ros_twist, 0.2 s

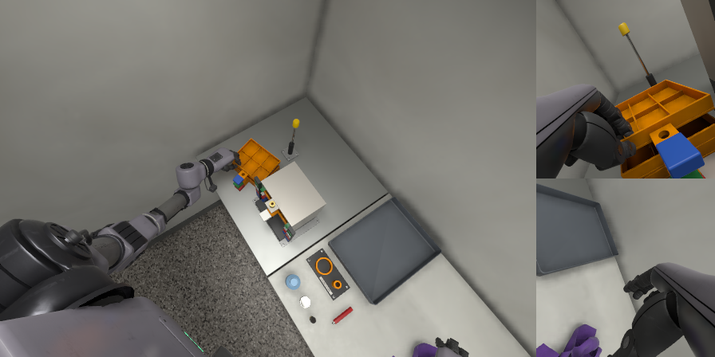R 299 -425 260, -4 -39 -92, 100 6 -7, 96, tips 15 -12 123, 26 105 124, 5 106 125, -16 106 122, -40 102 103. L 440 393 93, 35 -14 -92, -93 3 -36, 0, tips 15 -42 124, 21 -54 125, 5 -53 125, -12 -41 58, -27 -39 53. Base. Head 39 69. Camera 203 35 994, 28 23 -93, 63 -78 0

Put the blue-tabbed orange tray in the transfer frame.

right_twist: {linear: {x: 0.000, y: 0.000, z: 0.000}, angular: {x: 0.00, y: 0.00, z: 0.00}}
right_gripper: {position: 0.096}
right_thumb: {thumb_x: 0.000, thumb_y: 0.000, thumb_z: 0.000}
right_index: {index_x: 0.000, index_y: 0.000, index_z: 0.000}
right_middle: {middle_x: 0.000, middle_y: 0.000, middle_z: 0.000}
right_ring: {ring_x: 0.000, ring_y: 0.000, ring_z: 0.000}
right_little: {little_x: 0.000, little_y: 0.000, little_z: 0.000}
left_twist: {linear: {x: -0.003, y: 0.002, z: 0.050}, angular: {x: -0.02, y: -0.21, z: 0.00}}
left_gripper: {position: 0.000}
left_thumb: {thumb_x: 0.000, thumb_y: 0.000, thumb_z: 0.000}
left_index: {index_x: 0.000, index_y: 0.000, index_z: 0.000}
left_middle: {middle_x: 0.000, middle_y: 0.000, middle_z: 0.000}
left_ring: {ring_x: 0.000, ring_y: 0.000, ring_z: 0.000}
left_little: {little_x: 0.000, little_y: -0.001, little_z: -0.006}
cmd_vel: {linear: {x: 0.000, y: 0.000}, angular: {z: 0.00}}
head: {pan: 0.00, tilt: 0.00}
